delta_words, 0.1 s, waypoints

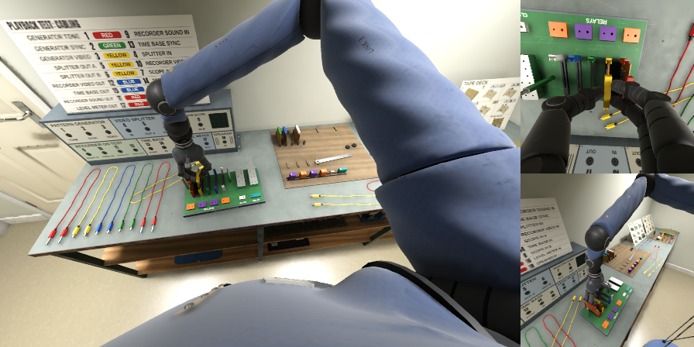R -274 598 458, -4 100 -1, -98 -4 -20, 9, tips 0 -17 176, 15 15 177, -15 15 177. Base. Head -7 52. Camera 711, 0 79 62, 100 0 0

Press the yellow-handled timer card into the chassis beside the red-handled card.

R right 3 up 45 away 2 tipaway 0 close 1t500502499i500500501m500502500 B500500500 E500499
